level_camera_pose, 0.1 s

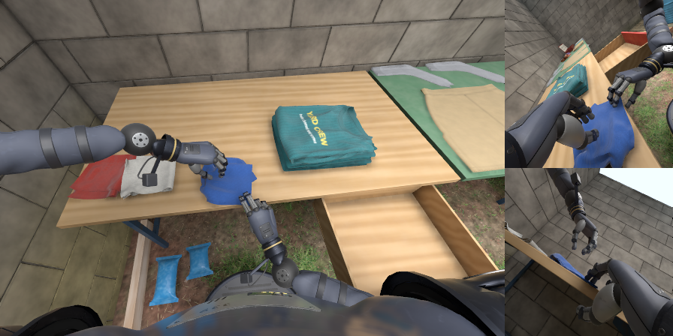R -21 584 261, -38 47 80, -20 -88 42, 50, tips 15 14 124, 24 79 125, 6 79 125, -10 40 66, -21 39 60. L -113 486 317, 21 98 5, -95 21 -21, 19, tips 16 -30 125, 21 -63 125, 4 -63 126, -13 -64 122, -28 -66 109. Base. Head -5 55. Camera 1369, 0 82 57, 100 0 0
R495646315462547580480412542050t500500500i500500500m500500500r500500500l500500500 L472621329521598505405521479019t500500500i500500500m500500500r500500500l500500500 B500500500 E500500

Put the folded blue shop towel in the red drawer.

Ri500501500 Lt500501500i500499500r500499500
